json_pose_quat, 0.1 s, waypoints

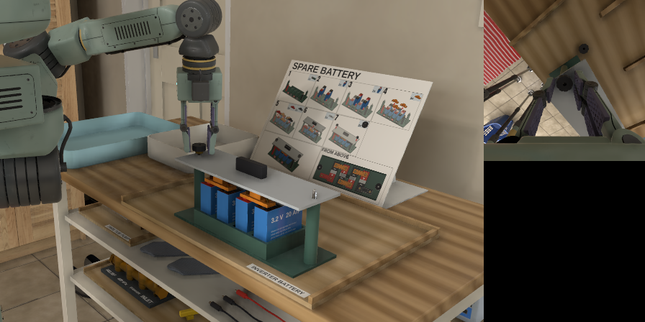R 587 18 158, 5 7 -100, 82 -57 0, 34. Base. Camera -85 -820 471, 65 69 -31, 73 -68 2
{"arm": {"position": [0.587, 0.018, 0.158], "rotation": [0.020, -0.886, -0.461, -0.037], "gripper": 0.034}, "base": [0.000, 0.000, 0.000]}

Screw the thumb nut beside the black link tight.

{"arm": {"position": [0.589, 0.019, 0.156], "rotation": [0.000, -0.868, -0.496, 0.000]}}
